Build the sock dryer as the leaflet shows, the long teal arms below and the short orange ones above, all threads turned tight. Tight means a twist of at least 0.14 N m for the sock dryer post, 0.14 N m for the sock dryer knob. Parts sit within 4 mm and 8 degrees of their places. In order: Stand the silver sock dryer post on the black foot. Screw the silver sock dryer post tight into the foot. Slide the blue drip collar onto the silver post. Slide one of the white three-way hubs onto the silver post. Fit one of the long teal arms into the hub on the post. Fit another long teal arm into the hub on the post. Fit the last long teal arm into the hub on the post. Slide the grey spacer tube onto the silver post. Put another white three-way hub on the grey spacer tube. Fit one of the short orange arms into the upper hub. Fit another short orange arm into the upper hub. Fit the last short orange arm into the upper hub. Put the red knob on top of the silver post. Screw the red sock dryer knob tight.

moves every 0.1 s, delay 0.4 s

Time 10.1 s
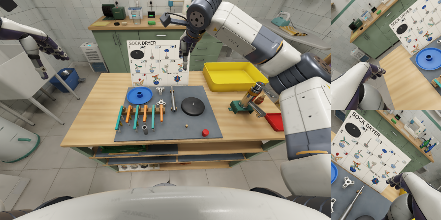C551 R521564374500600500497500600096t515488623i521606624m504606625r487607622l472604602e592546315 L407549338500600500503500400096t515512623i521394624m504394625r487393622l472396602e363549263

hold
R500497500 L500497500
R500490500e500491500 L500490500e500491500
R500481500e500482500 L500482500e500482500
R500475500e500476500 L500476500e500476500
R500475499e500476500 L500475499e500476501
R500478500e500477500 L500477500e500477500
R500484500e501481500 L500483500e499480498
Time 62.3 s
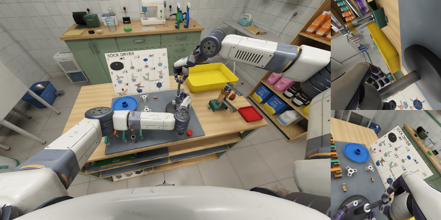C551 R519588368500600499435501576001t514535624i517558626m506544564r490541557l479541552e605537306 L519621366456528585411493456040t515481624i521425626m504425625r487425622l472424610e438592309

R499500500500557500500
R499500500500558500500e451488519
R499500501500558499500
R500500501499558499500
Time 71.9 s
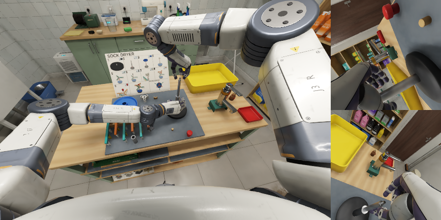C551 R519578369500600500600500502015t515526624i515568626m507544574r490540566l478539559e556518316 L512619356517536592402493520046t515484625i521422625m504423625r488422622l473420609e401573305

R516498524501465500500e535499496 L462500509475473495500
R516498515501464500500e541497492 L463500518476473493500
R517499507501465501500e546499489 L464500522477474491500
R518499500500465501500e550501486 L463501524478474488500
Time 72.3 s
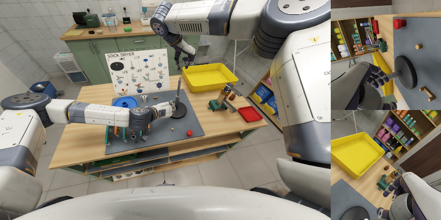C551 R524574382500600499590500543014t515526624i515568626m507544574r490540566l478539559e564517315 L494619346488564576401494489046t515484625i521422625m504423625r488422622l473420609e395566303

R519500496500465501500e551504483 L462501525479474486500
R519500494500465501500e550508482 L461501524481474484500
R519500493501465500500e547511481 L461502523482475483500
R519500493500465500500e543513481 L460503523484475482500
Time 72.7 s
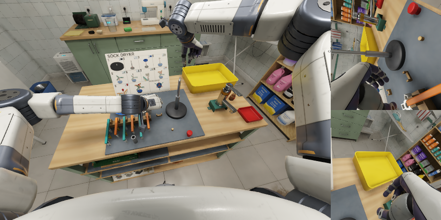C551 R531573387500600500559500581014t515526624i515568626m507544574r490540566l478539559e581516311 L478620352474587542411495455046t515484625i521422625m504423625r488422622l473420609e389561299

R519500494500465501500e538516482 L460503523486475480500
R520500495500465501500e534519483 L459504522488474479500
R520501494500465500500e529521485 L458504521489474478500
R520501494500465500500e523520488 L458504521491474477500
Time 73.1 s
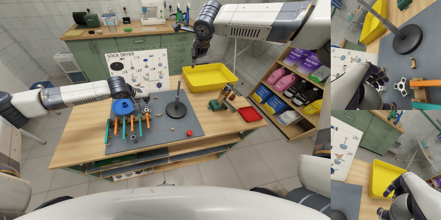C551 R539573385500600500512500599014t515526624i515568626m507544574r490540566l478539559e600520303 L462621361486599509432497427046t515484625i521422625m504423625r488422622l473420609e383561293

R519500494500465500500 L458505520494475477500
R520500494500464500500 L459507519496475477500
R520501494500464500500 L460509518498475477500
R519501494500464500500 L470515513500481482500
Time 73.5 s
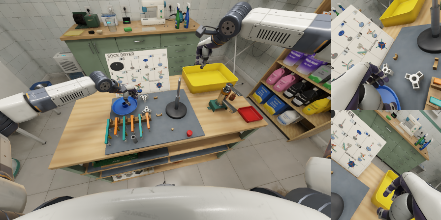C551 R546573382500600500463500593014t515526624i515568626m507544574r490540566l478539559e612528297 L447622369517598491462498408046t515484625i521422625m504423625r488422622l473420609e377564286

R519500494500465500500 L484524507501490490500
R520500494500464500500e492510511 L495523503500496496500
R520500494500464500500e488505513 L499512501
R518500494500465500500e484504516
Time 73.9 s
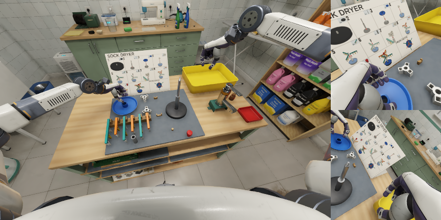C551 R554573380500600500423500564014t515526624i515568626m507544574r490540566l478539559e615536297 L432625377550587498496500400046t515484625i521422625m504423625r488422622l473420609e373569279

R518501494500466500500e482502515 L500500499
R515500495500471500500
R511500496499478499500
R506501498499487499500
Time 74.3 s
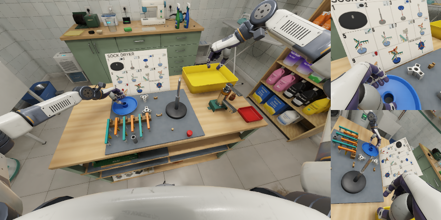C551 R562573377499600500402499519014t515526624i515568626m507544574r490540566l478539559e612539301 L429632378555584501502500400046t515484625i521422625m504423625r488422622l473420609e373572278

R503501499 L500500500
R501500500500499499500
hold
hold
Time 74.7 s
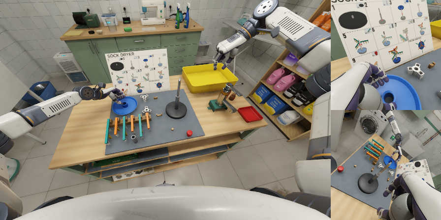C551 R568573375499600500402499483014t515526624i515568626m507544574r490540566l478539559e606539306 L429632378555584501502500400046t515484625i521422625m504423625r488422622l473420609e374572279

hold
Lt500504500i499495501m500505498r500502499
Lt500513501i498486502m500518487r500516493l501508500
Lt500522500i496480500m501529469r501531477l504526491
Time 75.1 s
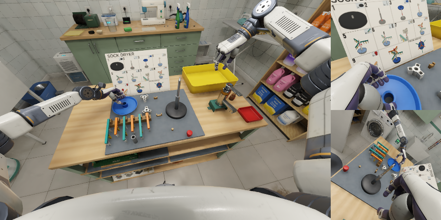C551 R568573375500600500402500480014t515526624i515568626m507544574r490540566l478539559e605539306 L429632378555584501502500400046t515484625i521422625m504423625r488422622l473420609e374572279

Lt500523498i495479497m502527456r502534454l506539471
Lt500516497i496486497m502514465r503519457l504531456
Lm501504482r501506473l502514463
Lm500500494r500501492l501502483
Lm500500498r500501495l501500494
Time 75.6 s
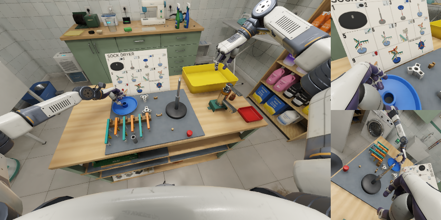C551 R568573375500600500402500480014t515526624i515568626m507544574r490540566l478539559e605539306 L429632378555584501502500400059t515501626i518405627m505448602r488447606l475439604e374572279

Lt500494501i500503501r500500496l501499496
L500508499t500483501i500512501l500499497
L500518499t500484501i500512501
L500525499t500487500i500511500
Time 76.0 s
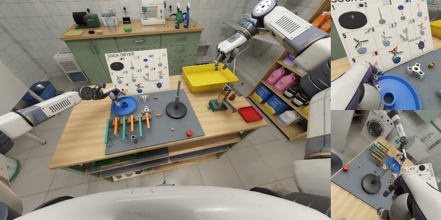C551 R568573375500600500402500480014t515526624i515568626m507544574r490540566l478539559e605539306 L429632378555584501502500400071t515512623i515396624m506456575r490460570l479462563e374572279

L500524500i500510500e505508503
L501516500t500496500i500501500
L500506500t501484499i501512500m500500498r500500499l500500499
Lt500496500i500503499m500501500r500499500l501500500
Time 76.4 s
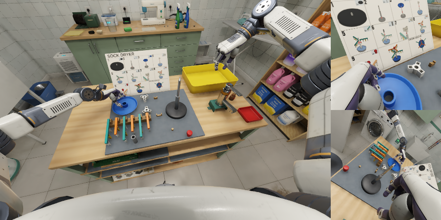C551 R568573375500600500402500480014t515526624i515568626m507544574r490540566l478539559e605539306 L429636378555584501502500400049t515496624i515408626m506456574r490460566l479461560e375575279

Lm500500501r500500501
Lm500500501r500500501
Lt500497500i500505500
Lt500496500
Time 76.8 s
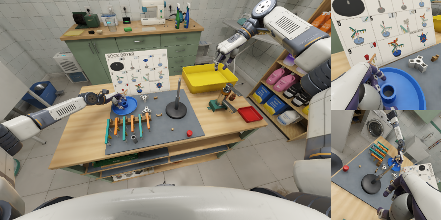C551 R568573375500600500402500480014t515526624i515568626m507544574r490540566l478539559e605539306 L429642378555584501502500400033t515485624i515418626m506456573r490460566l479461559e376577280

Lt500495500
Lt500496500i500505500
Lt500496500
Lt500497500i500504500
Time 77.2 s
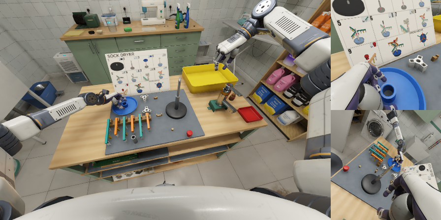C551 R568573375500600500402500480014t515526624i515568626m507544574r490540566l478539559e605539306 L429642378555584501502500400033t515486624i515420625m506456574r490460566l479461560e376576280

Lt500496500i500504500
Lt500496500i500504500
Lt500496500i500504500
Lt500496500i500499500
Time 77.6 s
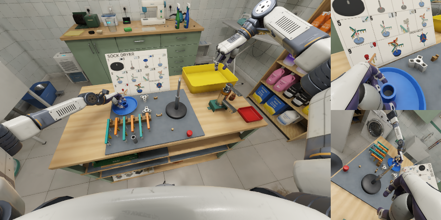C551 R568573375500600500402500480014t515526624i515568626m507544574r490540566l478539559e605539306 L429642378555584501502500400025t515481624i515426625m506457574r490460566l479461560e376576280

Lt500496499i500505499r500500499l500500499
Lt501490498i501511498m500500497r500500497l500500498
Lt501484496i502518496l500500497
Lm500500497r500500497
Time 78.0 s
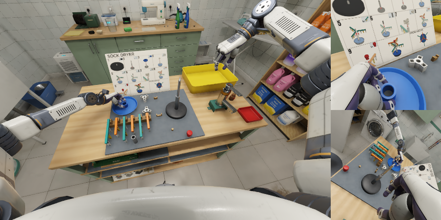C551 R568573375500600500402500480014t515526624i515568626m507544574r490540566l478539559e605539306 L429642378555584501502500400019t515477624i515429625m506457574r490460565l479461559e376576280

L500497500t501483496i502517496m500500497r500500497l501499497
L500488500m500500497r500500497
L504476500m500500497r500500497l501499498
L511464499m500500497r500500497l500500498
L521455497
L529448496t502483496m500500497r500499497l500500498
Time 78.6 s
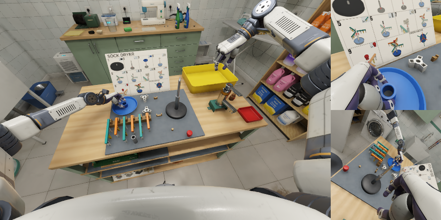C551 R568573375500600500402500480014t515526624i515568626m507544574r490540566l478539559e605539306 L429640378555584501502500400018t515477624i515430625m506456569r490460561l479460555e375576279

L535444496
L538442496e502477510
L539443496m500499498r499499499l500499499e505478513
L539443496e507479514
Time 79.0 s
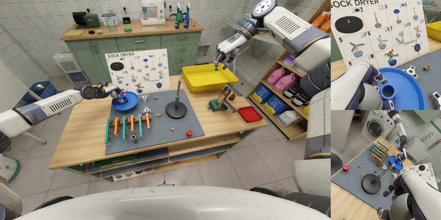C551 R568573375500600500402500480014t515526624i515568626m507544574r490540566l478539559e605539306 L437623377555584501502500400018t515477624i515430625m506456566r490460559l479460553e373568279

L539443495e510479517
L539444495r500498499l500499499
L542446495
L546451495
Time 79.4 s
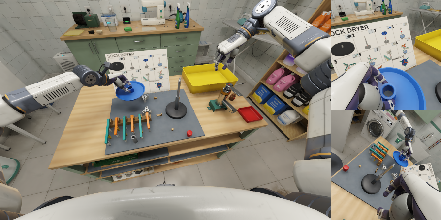C551 R568573375500600500402500480014t515526624i515568626m507544574r490540566l478539559e605539306 L452600375555584502502500400019t515477624i515430625m506456563r490459557l478459552e375560284

L552459494
L560468494e533480530
L563480493e539482531
L566489493e542487530
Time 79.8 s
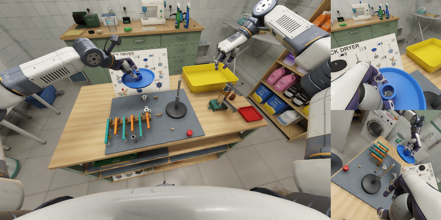C551 R568572375500600500402500480014t515526624i515568626m507544574r490540566l478539559e605539306 L469577373555584501502500400019t515477624i515430625m506455563r490457556l478458551e382551293

L566496493e545492528
L564499493e546493525
L554504494e542496520
L535512496
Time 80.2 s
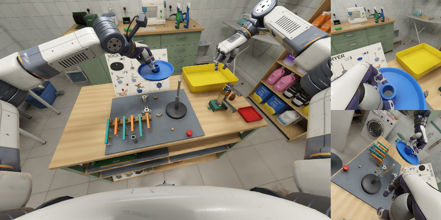C551 R568573375500600500402500480014t515526624i515568626m507544574r490540566l478539559e605539306 L495568370554584501502500400019t515477624i515430625m506455563r490457556l478458551e397544305

L515516498
L503512499
hold
hold
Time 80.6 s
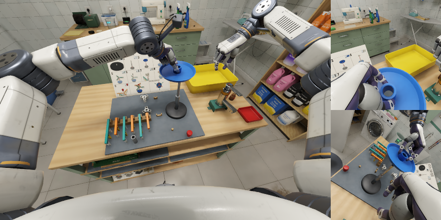C551 R568573375500600500402500480014t515526624i515568626m507544574r490540566l478539559e605539306 L517570367554584501502500400019t515477624i515430625m506455563r490457556l478458551e413543313

hold
L502504501
L501509502
L501512501
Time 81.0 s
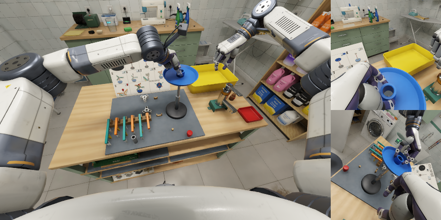C551 R568573375500600500402500480014t515526624i515568626m507544574r490540566l478539559e605539306 L518573367555584501502500400019t515477624i515430625m506455563r490457556l478458551e414545314

L500512500
L500512500
L500511500
L500512500
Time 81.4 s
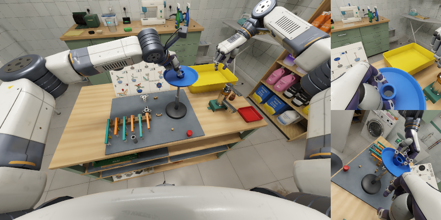C551 R568573375500600500402500480014t515526624i515568626m507544574r490540566l478539559e605539306 L518576368555584501502500400019t515477624i515430625m506455563r490457556l478458551e414546314

L500514500
L500522500
L500531500
L500541500
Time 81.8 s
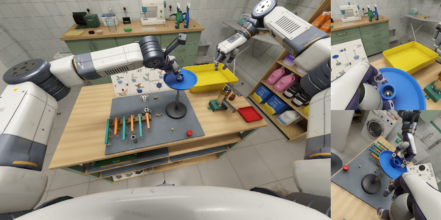C551 R568573375500600500402500480014t515526624i515568626m507544574r490540566l478539559e605539306 L518581368555584501502500400019t515477624i515430625m506455563r490457556l478458551e414549314

L500544500e500524499
L500540500e500520499
L500531500e501517499
L500522500e501512499
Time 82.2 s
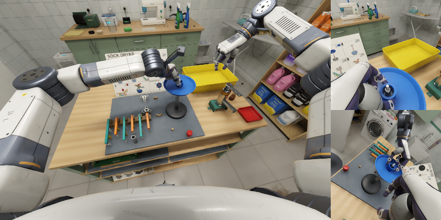C551 R568573375500600500402500480014t515526624i515568626m507544574r490540566l478539559e605539306 L518593368555584501502500400019t515477624i515430625m506455563r490457556l478458551e414557314

L500518499
L500519500
L500524500
L500532500
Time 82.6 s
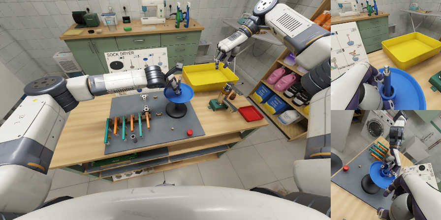C551 R568572375500600500402500480014t515526624i515568626m507544574r490540566l478539559e605539306 L518605368555584501502500400019t515477624i515430625m506455563r490457556l478458551e414562313

L500536500e503519497
L500538500e504519497
L500537500e504520496
L500531500e504518496
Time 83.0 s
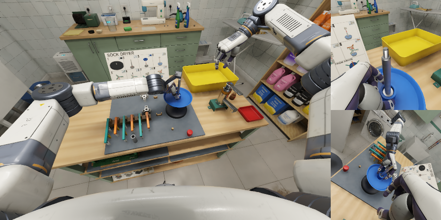C551 R568572375500600500402500480014t515526624i515568626m507544574r490540566l478539559e605539306 L518615368555584501502500400019t515477624i515430625m506455563r490457556l478458551e414568313

L500523500e504514497
L500515500e503509498
L501510500
hold
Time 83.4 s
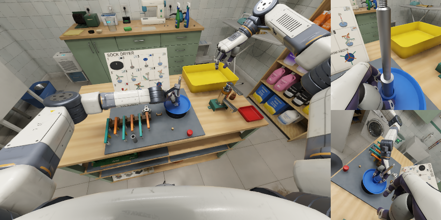C551 R568572375500600500402500480014t515526624i515568626m507544574r490540566l478539559e605539306 L518630368555584501502500400019t515477624i515430625m506455563r490457556l478458551e416576311

L500501500
hold
hold
Lt501491498i501508498
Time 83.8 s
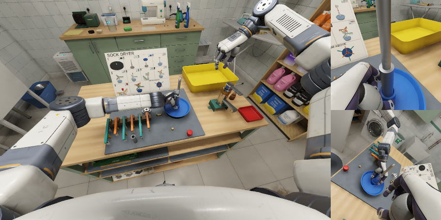C551 R568572375500600500402500480014t515526624i515568626m507544574r490540566l478539559e605539306 L518634368555584501502500400019t515477624i515431625m506455563r490457556l478458551e417579311

Lt500499500i500500501
Lt500502500i500498500
Lt500504500i500496500
Lt500508500i500492500m500501503r500501502l500501501
Li500492500m500500506r500500504l501503503
Li500495500m500501507r500501503l501502505
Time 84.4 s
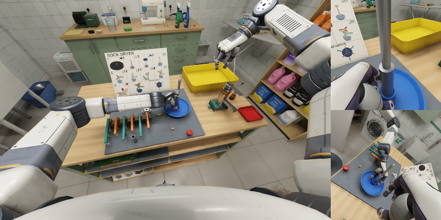C551 R568572375500600500402500480014t515526624i515568626m507544574r490540566l478539559e605539306 L518634368555584501502500400021t515478624i515429626m506455563r490457556l478458551e417579311

Lm500500506r500502506
Lm500500505l500500502
Lr500500503l500499503
Lm500500502r500500502
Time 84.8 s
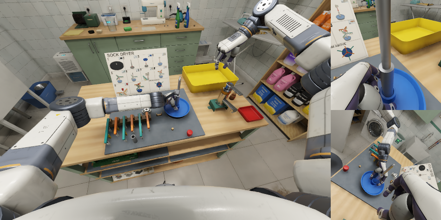C551 R568572375500600500402500480014t515526624i515568626m507544574r490540566l478539559e605539306 L518634368555584501502500400032t515485624i515421626m506456569r490458559l479461554e417579311

Lr500500502l500500502
Ll500500501
Lr500500502
L498496500l501500501
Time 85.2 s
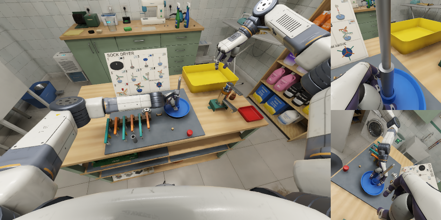C551 R568572375500600500402500480014t515526624i515568626m507544574r490540566l478539559e605539306 L518634368555584501502500400033t515486624i515420626m506456573r490459564l478460557e417579311

L493488500
L482479500
L469472501l500501501
L455474508500503502500e465471492
L446484519500507506500e467464492
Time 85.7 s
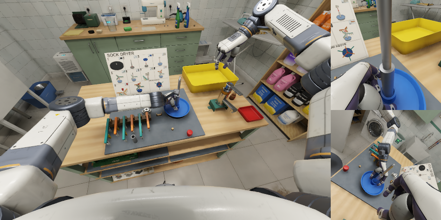C551 R568572375500600500402500480014t515526624i515568626m507544574r490540566l478539559e605539306 L517632368555584501502500400033t515486624i515420626m506456574r490459566l479460559e415578310

L440495529500511508500
L439500535500512509500
L439502537501512509500
L440502537502513509500
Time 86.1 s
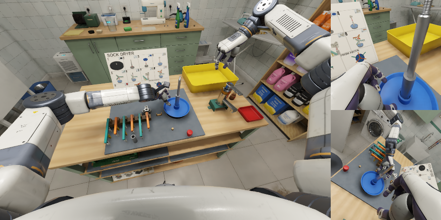C551 R568572375500600500402500480014t515526624i515568626m507544574r490540566l478539559e605539306 L501623371551586499498501400033t515486624i515420626m506456574r490459567l479461560e403567308

L442505535502513509500
L445508533502512509500
L458515525502509507500
L477522514501505504500
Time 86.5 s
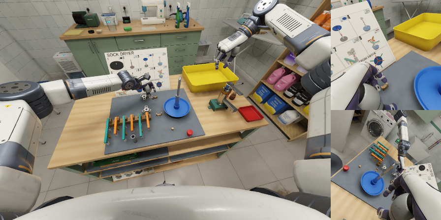C551 R568572375500600500402500480014t515526624i515568626m507544574r490540566l478539559e605539306 L475623386540591493481501402033t515486624i515420626m506456574r490459567l479461560e397559306

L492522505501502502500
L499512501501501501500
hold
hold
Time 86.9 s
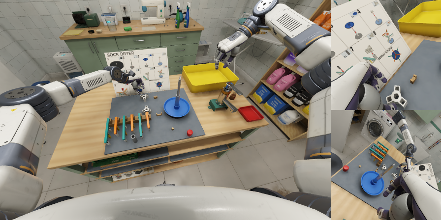C551 R568572375500600500402500480014t515526624i515568626m507544574r490540566l478539559e605539306 L458629396530595490468500405033t515486624i515420626m506456574r490459567l479461560e400566306

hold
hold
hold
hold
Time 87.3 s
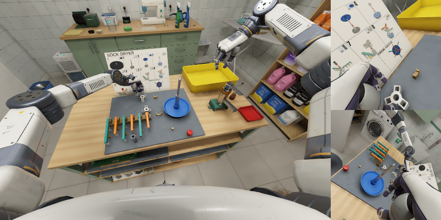C551 R568572375500600500402500480014t515526624i515568626m507544574r490540566l478539559e605539306 L457632396529595490468500405033t515486624i515420626m506456574r490459567l479461560e400568306

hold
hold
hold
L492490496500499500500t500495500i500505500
